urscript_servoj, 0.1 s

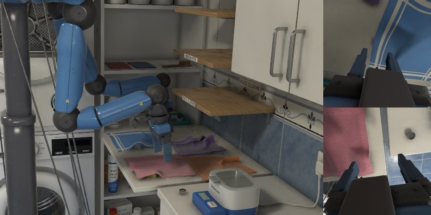R joints 14 -13 126 2 -104 -13, 362 -280 112, 14 0 -99, 0 -100 0, 94. L joints 0 18 80 0 -98 -90, 545 216 57, 0 0 -100, -100 0 0, 46. Torso joints 804. Base. Camera -193 -1687 677, 35 90 -25, 94 -35 3
servoj([0.2491, -0.2347, 2.1956, 0.0355, -1.8235, -0.2342]) # right
rq_move(0) # right
servoj([0.0027, 0.3088, 1.3968, 0.0001, -1.7058, -1.5713]) # left
rq_move(130) # left
set_torso([0.804])
set_base([0.000, 0.000, 0.0000])

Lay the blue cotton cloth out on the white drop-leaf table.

servoj([0.2500, -0.2360, 2.1971, 0.0359, -1.8233, -0.2348]) # right
servoj([-0.0028, 0.3109, 1.3272, 0.0005, -1.6356, -1.5657]) # left
set_base([0.000, 0.000, 0.0002])
